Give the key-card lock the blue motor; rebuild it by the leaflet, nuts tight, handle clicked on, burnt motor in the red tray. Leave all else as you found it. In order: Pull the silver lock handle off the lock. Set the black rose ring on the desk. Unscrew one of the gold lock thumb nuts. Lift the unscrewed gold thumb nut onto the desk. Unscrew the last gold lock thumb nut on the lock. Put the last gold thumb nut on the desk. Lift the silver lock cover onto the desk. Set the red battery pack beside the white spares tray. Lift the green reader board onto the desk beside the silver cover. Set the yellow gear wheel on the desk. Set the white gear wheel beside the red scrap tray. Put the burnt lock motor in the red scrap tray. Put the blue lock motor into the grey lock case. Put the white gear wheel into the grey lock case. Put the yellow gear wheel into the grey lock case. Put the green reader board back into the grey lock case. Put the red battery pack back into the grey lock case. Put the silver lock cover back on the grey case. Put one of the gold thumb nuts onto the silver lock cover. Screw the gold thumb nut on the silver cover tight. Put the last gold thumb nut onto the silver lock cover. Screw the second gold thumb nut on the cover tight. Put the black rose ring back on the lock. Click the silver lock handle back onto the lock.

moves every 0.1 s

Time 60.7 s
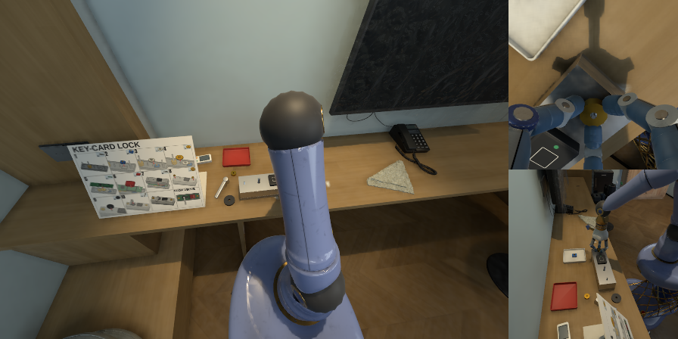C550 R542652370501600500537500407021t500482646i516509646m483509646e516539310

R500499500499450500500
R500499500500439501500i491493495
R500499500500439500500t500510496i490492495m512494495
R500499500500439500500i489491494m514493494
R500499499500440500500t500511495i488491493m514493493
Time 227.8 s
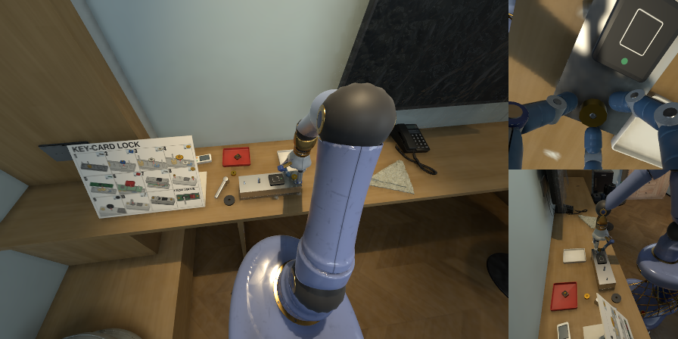C550 R542652370500600500481500598035t500474646i522513647m478513646e536535308

R500500500499439500500
R500500500500439500500
R500499500500440500500
R500500500499439499500
R500500500499439499500
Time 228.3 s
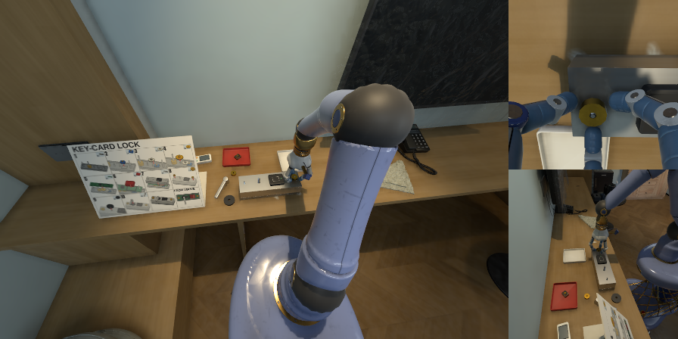C550 R542652370500600500403500526035t500474646i522513647m478513646e542535308

R500500500500439500500
R500500500500439500500t500501500i499499500m501500500
R500500500499440499500t500502500i496498499m504498499
R500500500499443499500t500501500i498499500m502499500
R500500500500460500500t500504500i496498500m503498500
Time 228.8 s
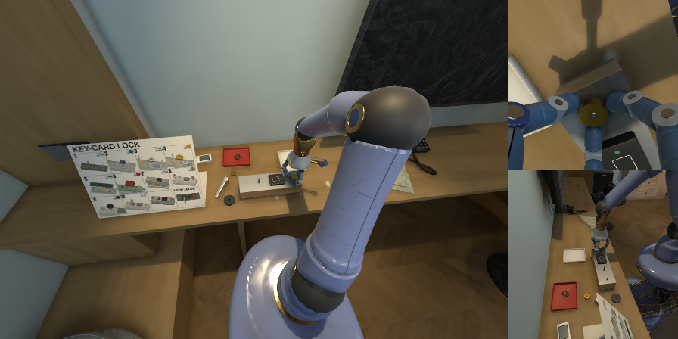C550 R542652370500600500431500428031t500476646i520512646m480512646e548536308

R500500500500479500500m503498501
R500500500500493500500t500504500i496498500m503498500
Rt500504500i496498500m504497500
Rt500504501i501500500m505497500
R500499500500500500500t500499500i499499499m502499499
Rt500503498i493496497m506496497
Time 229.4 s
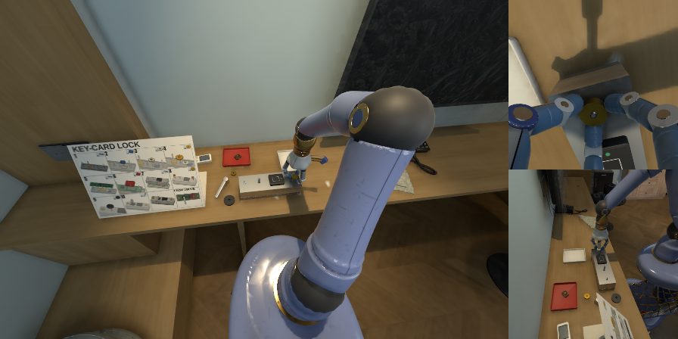C550 R542651370500600500439500421024t500481647i518511647m484510647e549536307

R500500500500504500500t500507496i488493494m510494494
R500500500501525500500t500510495i486491493m514492492
R501500500501547500500t500510495
R501499500501559501500t500510495i486492492m514491492
R501499500500561501500t500512495i483491491m515489491
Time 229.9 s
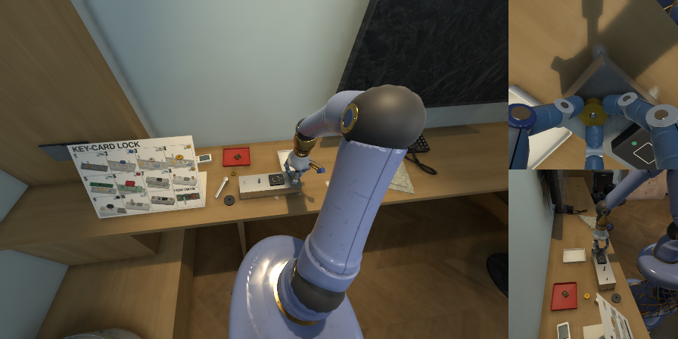C550 R542652370500600500403500477020t500482645i516509646m485510646e546535307

R501499500500561500500t500513494i482490490m517488489
R501499500500562500500t500514493i481489489m518487488
R501499499501561500500
R501499499501561500500
R501499499501561501500
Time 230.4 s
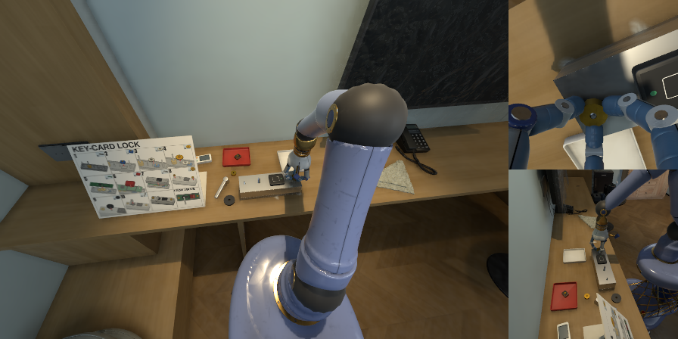C550 R542652370500600500437500578020t500482645i515509646m485510646e540535308

R501499499500562501500
R501499499500561500500
R501499498500561500500
R501499498501561500500
R500499498500561501500
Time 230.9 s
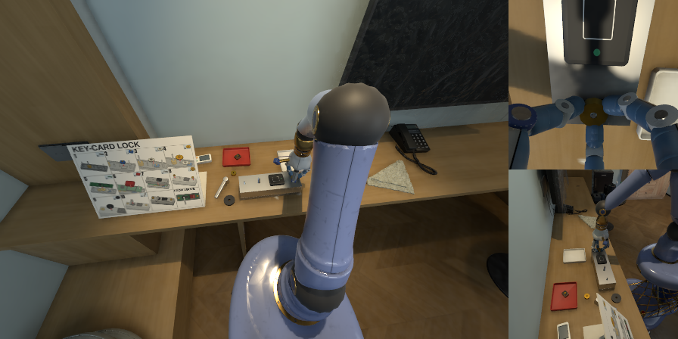C550 R542652370500600500532500595020t500482645i516509646m486510646e535535308

R500499498500562501500m516486489
R500499499500562500500
R500499499500562500500
R499499499500561500500
R499499499500560500500
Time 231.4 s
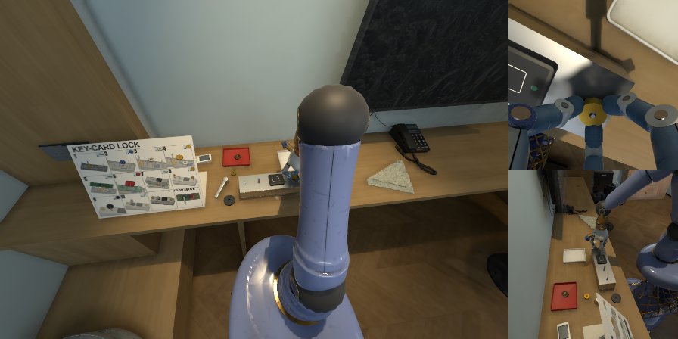C550 R542652370500600500599500511020t500482645i516509646m485509646e529536309

R499499499500560500500
R499499499500562500500
R499499500500562500500
R499499500500561500500e481504503
R500499500500558500500t500511495i485493492m512490492
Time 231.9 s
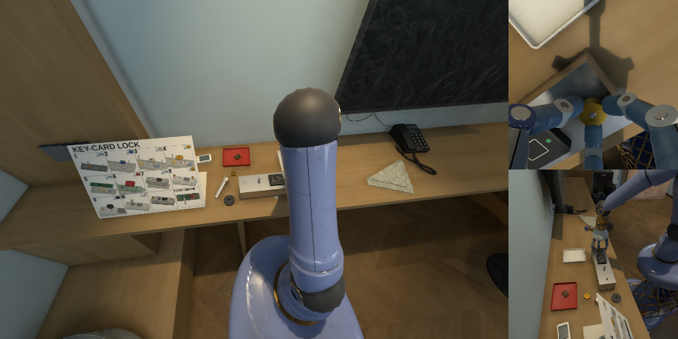C550 R542652370500600500544500410020t500482645i515509646m485509646e521538310

R500499500500539500500t500504499i495497498m504496498
R500499500500515500500t500499500i501500500m500501500
R500499500500481500500t500499500i501500500m499501500
R501499500500454500500t500498500i501501500
R501500500500441500500t500498500i502500500m498501500
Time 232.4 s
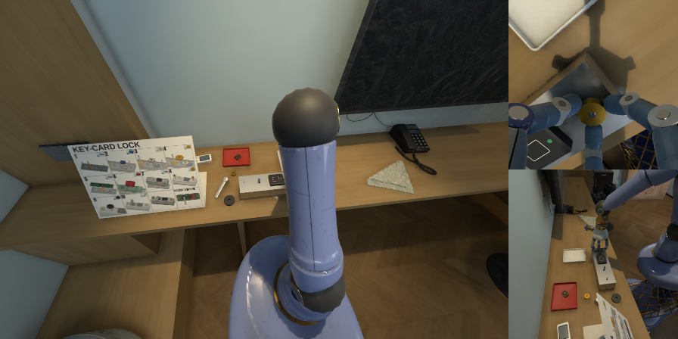C550 R542652370500600500560500420025t500478646i517510646m483510646e520538310

R500500500500439500500t500497499i503501499m497502499
R500499500500440500500t500497499m497502499
R500499500500439500500t500499500i503502500m497502500
R500500500500440500500t500499501m497501501
R500500500500440500500t500499501i502501501
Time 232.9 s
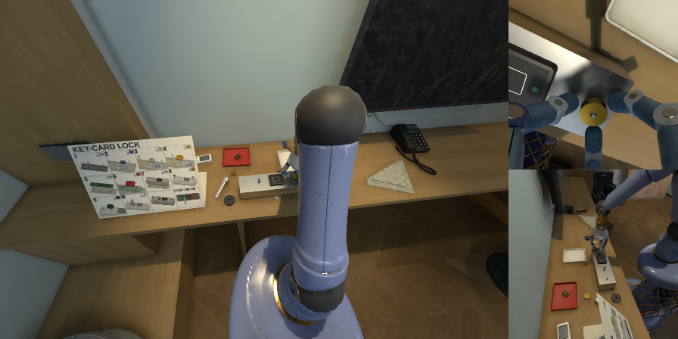C550 R542652370500600500598500519033t500475646i521512646m479512646e528536309

R500500500500439499500
R500500500500440499500t500499500
R500499500500440500500m499501500
R500499500499440500500
R500500500499439500500
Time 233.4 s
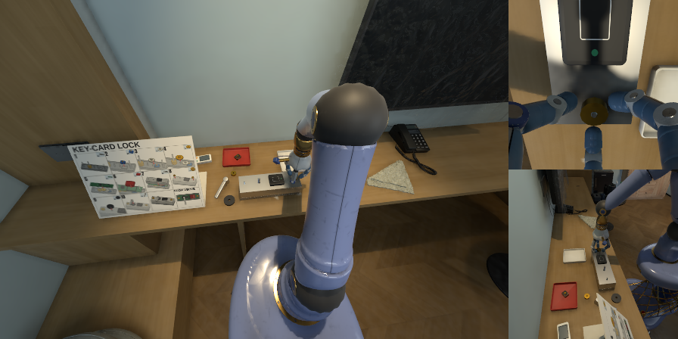C550 R542652370500600500526500597035t500474646i522512647m478513646e534535308

R500500500499440500500
R500500500500440500500
R500500500500438500500
R500500500500439499500
R500500500499439499500
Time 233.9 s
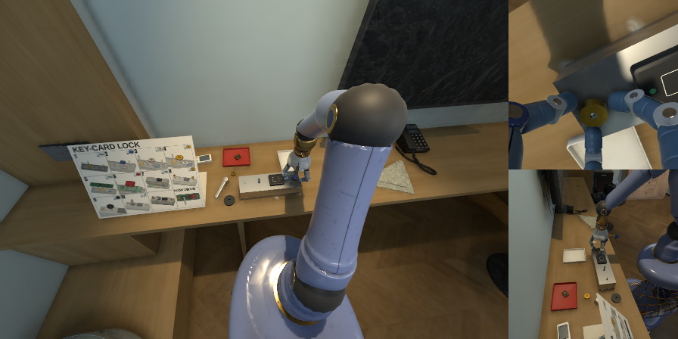C550 R542652370500600500424500566035t500474646i522512647m478513646e540535308

R500500500499440499500
R500500500499440500500
R500500499499439500500
R500500500500439500500
R500500500500439500500
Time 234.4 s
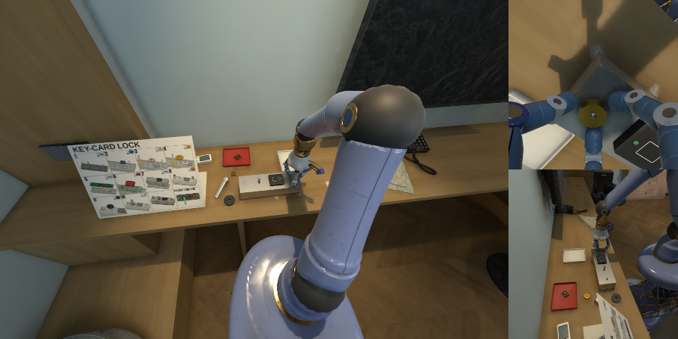C550 R542652370499600500408500462035t500474646i522512647m478513646e546535308

R500499500499439499500t500501500i499500500m501499500
R500500500499439499500t500504499i494497498m505497498
R500500500499443500500t500501500i498499500m501499500
R500500500500460500500t500504501i496498501m503498501
R500500500500480500500t500503501i497498501
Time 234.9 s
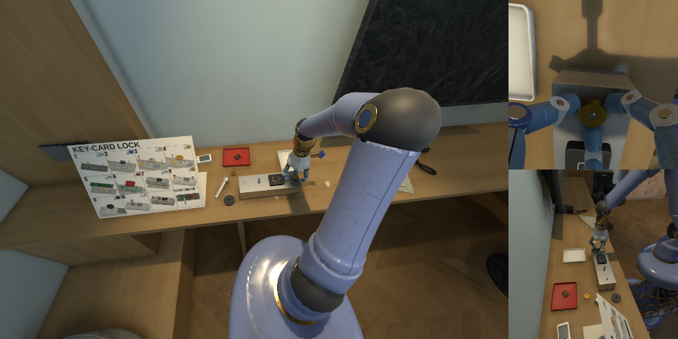C550 R542652370500600500475500403028t500478647i518511647m480511647e551536308

R500500499500493500500t500504500i496498500m504498500
Rt500506500i495497500m505497500
Rt500501500i499499500m505497500
Rt500503498i496498498m503498498
R500500500500503500500t500510495i488493493m511494494
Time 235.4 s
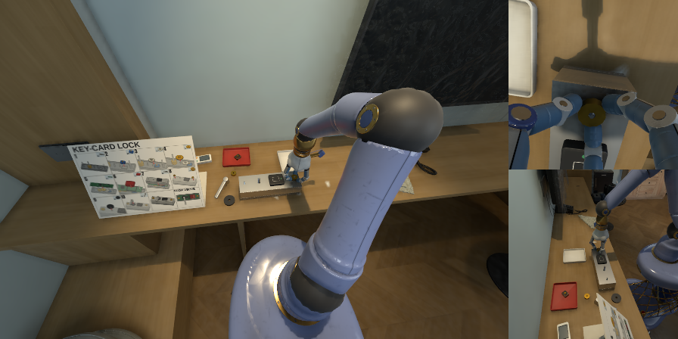C550 R542652369500600500477500403023t500479647i516509647m484509647e552536307

R500500500500520500500t500514494i484491491m514492492
R499499500501538500500
R499499500501548500500i484492492m514491492
R499499500501549501500t500514494i482492490m516489491
R499499500500549501500t500515492i480491488m517488489
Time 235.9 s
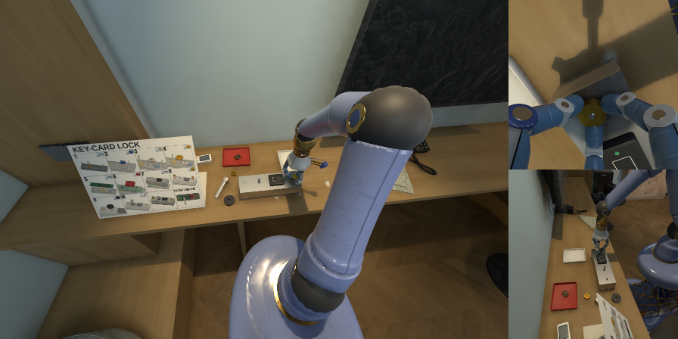C550 R542652370500600500418500443020t500481646i516507646m485510646e548536307

R499499500500550500500t500516492i478490487m518487488
R500499500500549500500i479491488
R500498500501549500500
R500498501501549500500
R500499501501550500500
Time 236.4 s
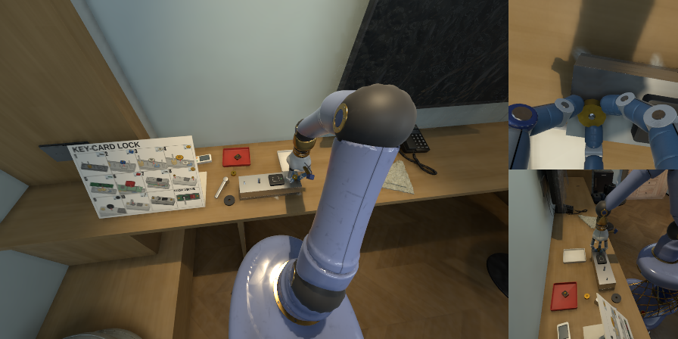C550 R542652370500600500404500529020t500481646i515508646m485509646e543535308

R500499501501549501500
R500498501501550501500
R500498501500549501500
R500499501500549500500
R500499501500550500500
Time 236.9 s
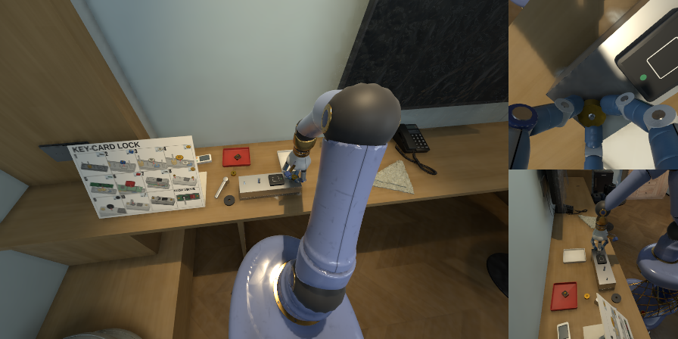C550 R542652370500600500464500593020t500481646i515508646m485509646e538535308

R501498500501550500500i479492488m518487488
R501498500501549500500
R501499500501550500500
R501499500500550501500
R501498500500550501500
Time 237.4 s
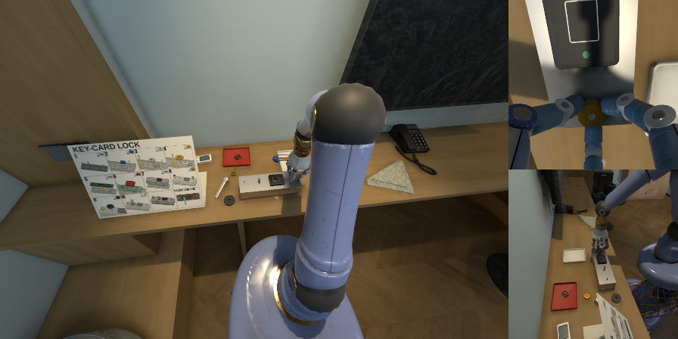C550 R542652370499600500551501586020t500481646i515508646m485509646e534536309

R501498500500549500500
R501499500501549500500
R501499500501549500500
R501498499500549500500
R500498499500549500500
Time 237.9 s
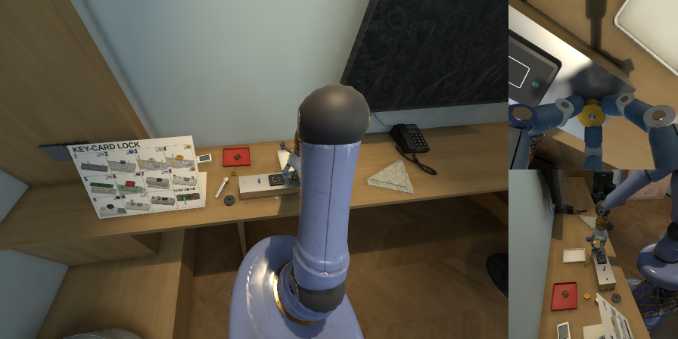C550 R542652370500600500599500513020t500481646i515508646m484509646e529536309

R500499499500549500500
R500499499500550500500
R500498499500550500500i478493488m518486488
R500498499500549500500t500511495i484497492m512488492
R500499499500549500500i482497492
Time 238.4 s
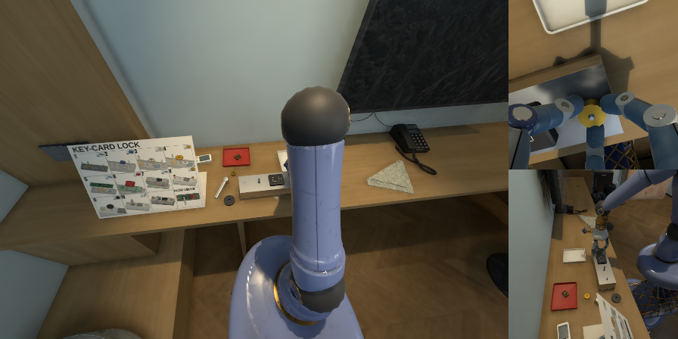C550 R543652370500600500571500430020t500482646i516507646m486511646e523537310

R500499499500549500500m511486492e484504501
R500499500500547500500t500513494i481495491m512483491
R500499500500537500500t500516492i480493489m512481489
R500500500500494500500i478493489m512479489
Ri478494488m511478488
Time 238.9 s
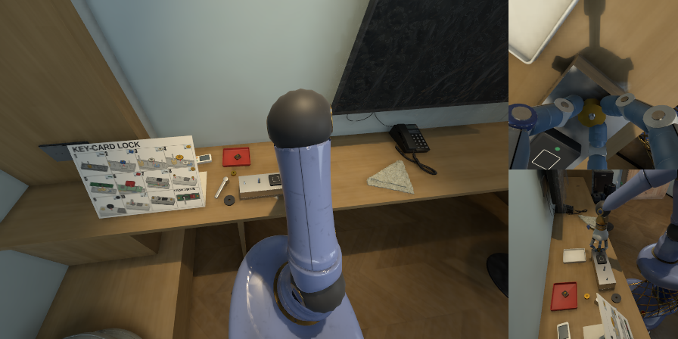C550 R543652370500600500538500408019t500481646i514509646m487511646e519539311

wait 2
R500499500500501500500i481492489
Rt500513494i485494492m512485491
Rt500505498i494498497m504494497
Rt500499500i500501500m499500500
R499499500t500499500i501501500m499500500
Rt500498500i501501500m498500500
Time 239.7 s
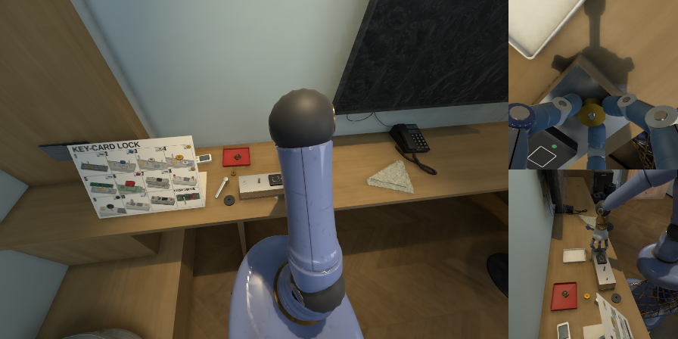C550 R543652370500600500539500408023t500479647i515510646m486513646e519538310

R500498500t500498500i501501500m498500500
R500496500
R498487501500497500500t500496500i505503500m495502500
R493477501500492500500t500497500i506502500m495501500
R482475504500479500500i505502500m495500500
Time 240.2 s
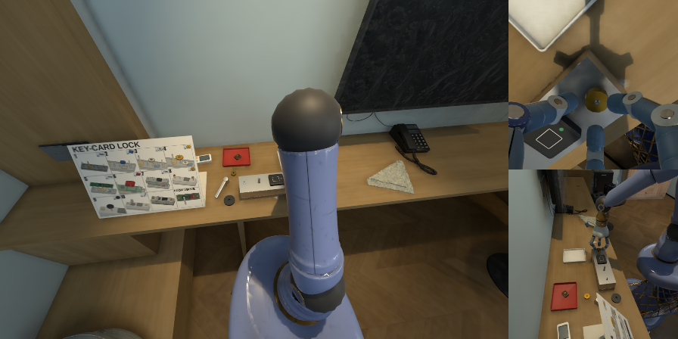C550 R540645370500600500547500412033t500475647i520512646m480514646e520536307

R470481508500465500500
R461493511500455500500
R456502512500448500500i501500500
R455507512500447499500
R454509513500447500500
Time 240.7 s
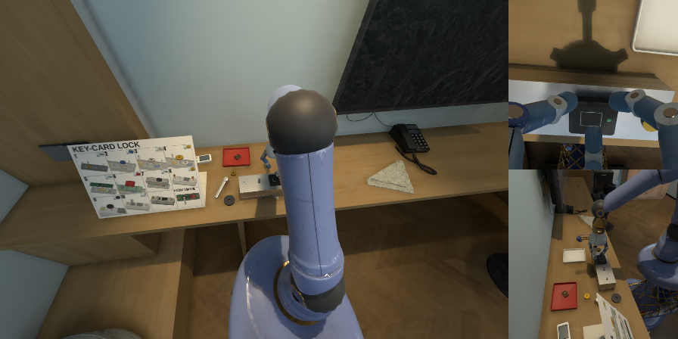C550 R519644375501600500598499480035t500474647i522513647m478513646e518536306

R454509513500446500500
R455509512500446500500
R454509512500446500500
R454509513500446501500
R455509513500446501500
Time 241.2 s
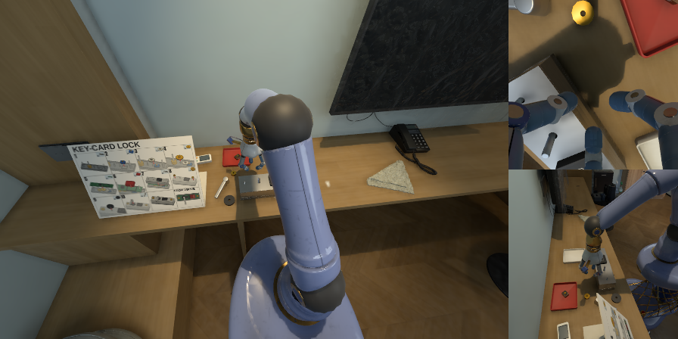C550 R494649381500600500569500572036t500474647i523513647m478513646e512542313

R455510512500446500500
R457515511500450500500
R460521511500453500500
R472525508500467501500
R486525504500483501500
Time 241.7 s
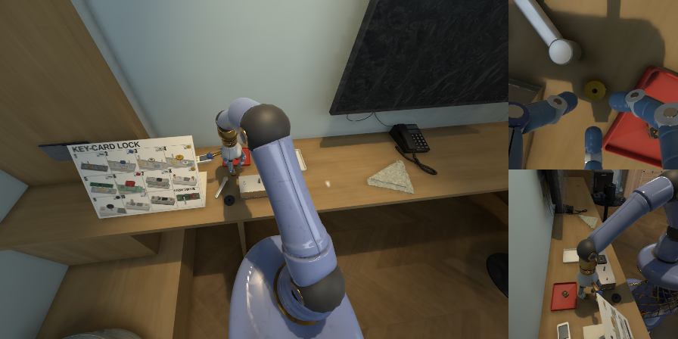C550 R476658386501600499502501600036t500474647i523513647m478513646e507552323

R495517501501493501500
hold
hold
hold
R501507500
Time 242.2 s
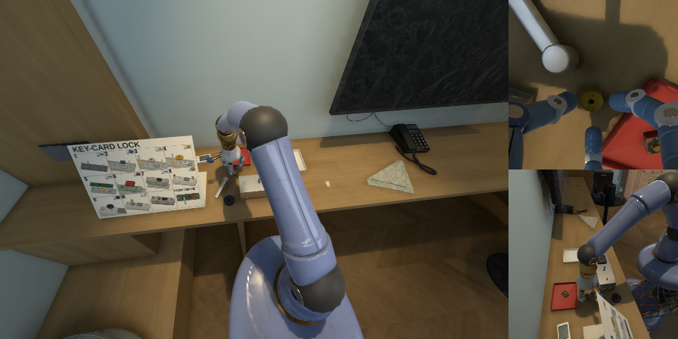C550 R474662386500600500496500600036t500474647i523513647m478513646e506554325

R501513499
R501515499
R500512500500500500500
R500507500
hold
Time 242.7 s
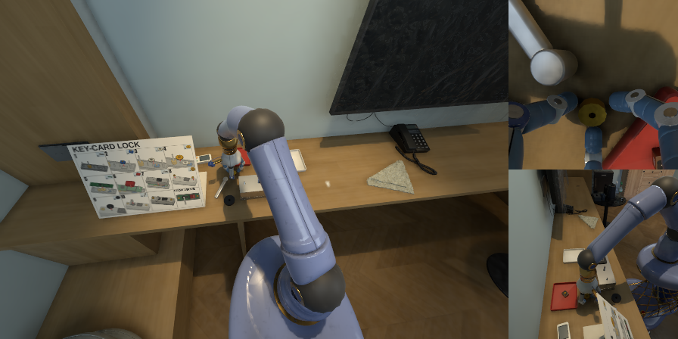C550 R474668386500600500496500600036t500474647i523513647m478513646e505557327

hold
Rt500505500i496498500m504497500
hold
Rt500505500i496498500
Rt500505500i496497500m504498500
Rt500505500i496497500m504498500
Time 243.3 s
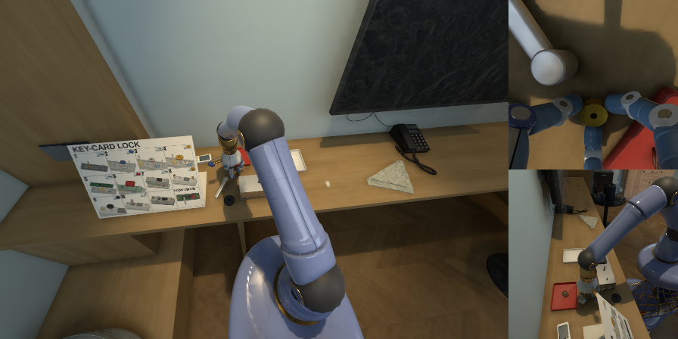C550 R474668386500600500496500600025t500480647i518511647m482510646e505557327

Rt500501500i496497500m504498500
Rt500503498i496498498m503498498
Rt500508496i491495495m508495495
Rt500512495i487493493m513492493
Rt500511495i487493493m514492493
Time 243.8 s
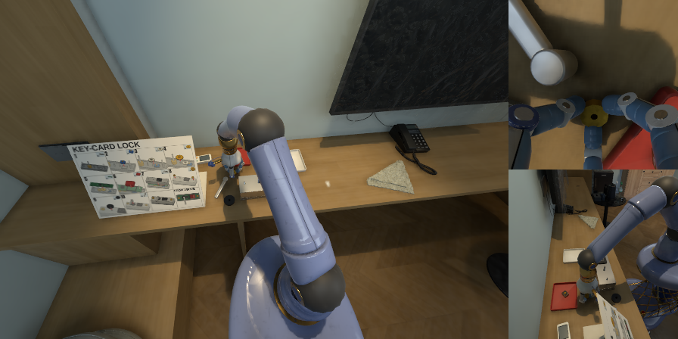C550 R474668386500600500496500600021t500483646i516509646m484510646e505557327

hold
hold
R501486498500495500500
R502473496500488500500
R506466491500472500500
